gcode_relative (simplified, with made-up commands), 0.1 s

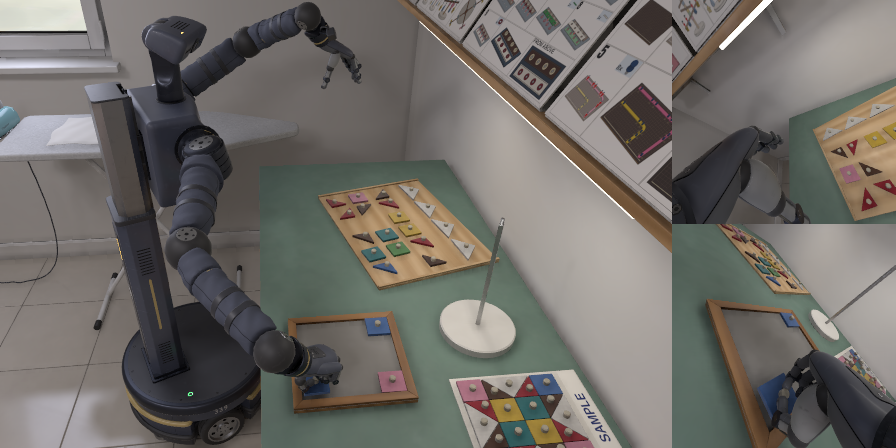R 91 -783 852, 4 1 -100, 97 23 4, 3, tips 18 33 106, 18 58 108, 7 45 63, -10 43 56, -22 41 51. L 538 -91 1218, 0 0 -100, -100 0 0, 96, tips 15 12 123, 21 -106 124, 4 -106 125, -13 -107 122, -28 -104 102. Base. Camera -251 -1422 1740, 42 72 -56, 87 -49 2

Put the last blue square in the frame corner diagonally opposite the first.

T1 G91 G1 X0.5 Y0.0 Z-1.2 A0.0 B0.0 C-1.2 S0.0
